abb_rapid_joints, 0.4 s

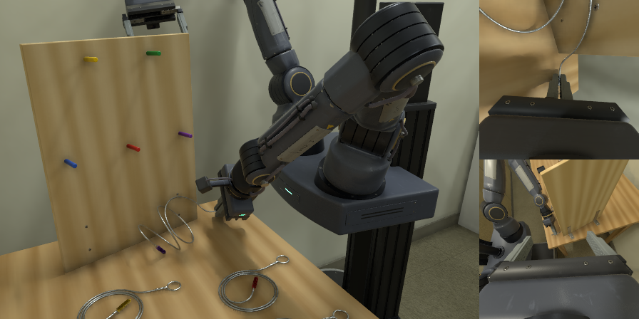R joints -4 18 6 75 28 87 102, 456 -78 385, -8 76 -65, 99 1 -12, 110. L joints 46 41 40 130 -17 12 0, 371 110 23, 18 -63 -76, -6 -77 63, 4. Torso joints 423. Camera 579 901 474, -28 -88 -37, -95 31 0
T_ROB_R: MoveAbsJ [-4.1,18.1,5.9,75.3,28.2,86.7,101.6], vmax, fine, tool0;
T_ROB_R: g_MoveTo 110.0;
T_ROB_L: MoveAbsJ [46.2,40.5,40.4,130.0,-16.8,11.6,0.2], vmax, fine, tool0;
T_ROB_L: g_MoveTo 3.5;
Set_torso [423.3];

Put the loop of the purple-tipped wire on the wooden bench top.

T_ROB_L: MoveAbsJ [46.0,40.6,40.3,130.0,-16.7,11.5,0.3], vmax, fine, tool0;
T_ROB_L: g_MoveTo 13.6;
